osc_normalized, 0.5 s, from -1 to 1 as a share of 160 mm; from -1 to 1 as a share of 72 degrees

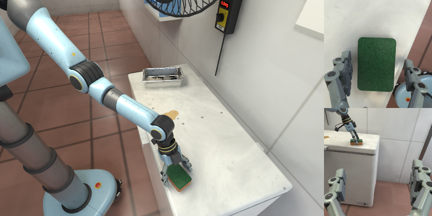R 437 -335 990, 64 76 -7, 76 -64 11, 104. L 649 176 873, 34 -13 -93, -45 -89 -4, 87. Camera 743 -111 1514, -34 64 -69, 89 46 -2

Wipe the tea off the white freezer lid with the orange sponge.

[0.000, 0.000, 0.000, 0.000, 0.000, 0.000, -1.00, 0.006, 0.000, -0.009, 0.002, 0.006, -0.004, 0.30]
